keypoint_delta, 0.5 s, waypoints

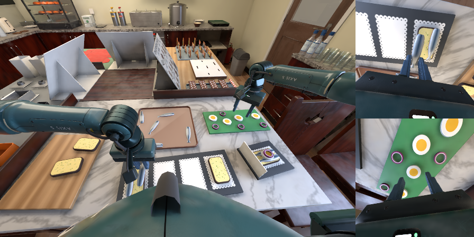R 314 415 462, 0 100 0, -76 1 65, 54. L -118 403 184, 1 100 1, -100 1 -1, 19. Base. Camera 469, 0 71 71, 100 0 0

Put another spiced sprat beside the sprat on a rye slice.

R500500500 L491501487505499493495499502 B500500500
